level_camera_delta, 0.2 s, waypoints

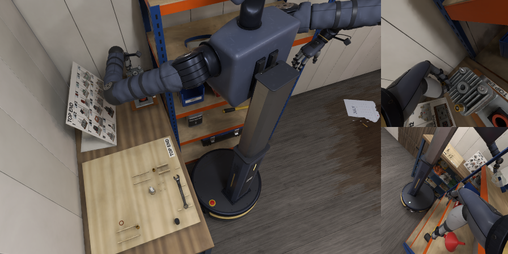R 571 894 963, 0 100 0, -88 0 -47, 96, tips 15 -12 123, 21 106 124, 4 106 125, -13 107 122, -28 104 102. L -390 949 1037, -6 100 1, 11 2 -99, 0, tips 18 -39 124, 23 -51 124, 6 -59 124, -10 -40 63, -21 -39 57. Base. Camera 1135, -3 83 55, 100 4 0

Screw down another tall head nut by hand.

R499500501500500500500t500500500i500500500m500500500r500500500 L496498502499535501500t498485494i499504498m500507497r500500498l500500498 B500500500
